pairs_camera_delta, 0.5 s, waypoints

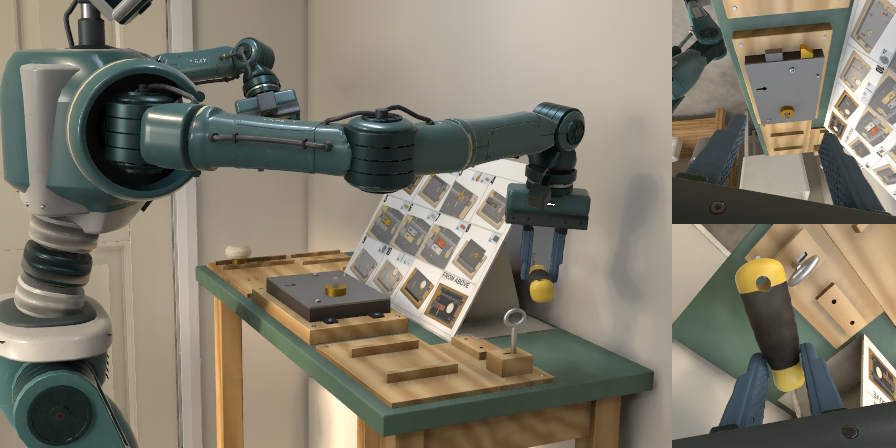R 288 67 1443, -5 95 30, -99 -9 12, 28. L -100 -115 1815, 25 92 -30, 97 -22 12, 63. Base. Camera 477, 0 -98 -20

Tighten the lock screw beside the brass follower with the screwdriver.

R: position x=-58 y=-59 z=-13 rotation rx=+5.2 ry=+38.4 rz=+20.0 grip=-14 | L: position x=+57 y=+1 z=-110 rotation rx=+1.7 ry=+20.8 rz=-8.2 grip=-7 | base forward=+0 left=+0 turn_left=+0.0
